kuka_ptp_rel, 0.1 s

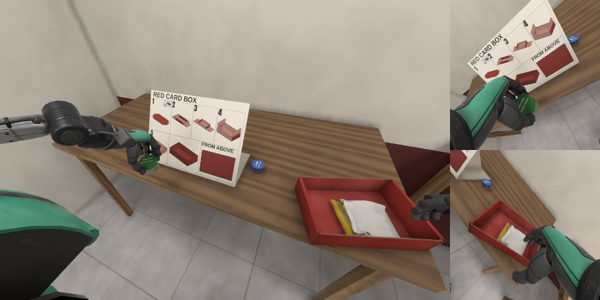R joints 8 50 9 139 55 -90 15, 402 -251 974, 1 -1 -100, 94 34 0, 72, tips 15 3 124, 21 90 125, 4 91 125, -12 91 121, -28 92 108. L joints 64 123 -67 140 77 -42 36, 345 397 976, -1 0 -100, -100 -9 1, 43, tips 15 -17 124, 21 -75 125, 4 -75 126, -12 -68 122, -28 -70 109. Torso joints 255. Base. Head 25 35. Camera 129 34 1317, 67 35 -65, 42 -91 -5

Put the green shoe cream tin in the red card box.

R: PTP_REL {A1 -0.06, A2 -0.01, A3 0.07, A4 0.04, A5 0.01, A6 0.00, A7 -0.01}
R: GRIP(71.8)
L: PTP_REL {A1 0.01, A2 0.06, A3 -0.01, A4 0.04, A5 0.01, A6 0.02, A7 -0.01}
L: GRIP(28.3)
SET_base({forward 3.2, left -10.3, turn_left 0.48})
